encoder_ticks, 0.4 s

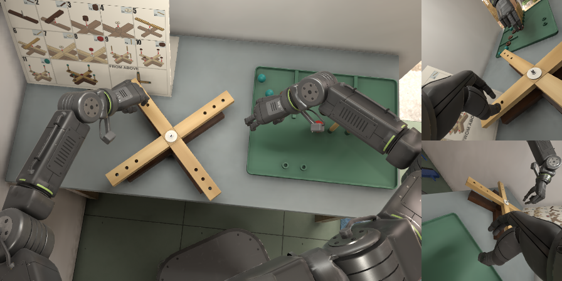R joints 12 59 -35 94 94 -56 -71, 412 -285 103, 2 1 -100, 22 97 2, 46, tips 13 10 105, 20 68 105, 5 69 105, -9 34 55, -18 33 50. L joints 58 17 -77 60 92 -45 -52, 576 -6 133, 6 -7 -100, -21 97 -8, 4, tips 13 -27 103, 13 -52 104, 5 -36 62, -8 -34 55, -18 -33 50. Torso joints 856. Base. Camera 187 -37 1130, 23 -10 -97, -40 -92 0
2189,2718,1649,3122,3113,1412,1236,46,13,10,105,20,68,105,5,69,105,-9,34,55,-18,33,50,2704,2242,1177,2725,3097,1539,1452,4,13,-27,103,13,-52,104,5,-36,62,-8,-34,55,-18,-33,50,856,0,0,2048

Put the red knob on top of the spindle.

2161,2771,1699,2937,3263,1245,879,46,13,10,105,20,68,105,5,69,105,-9,34,55,-18,33,50,2704,2242,1178,2725,3097,1539,1452,11,12,-23,104,13,-56,105,5,-36,63,-9,-34,56,-18,-33,50,856,0,0,2048
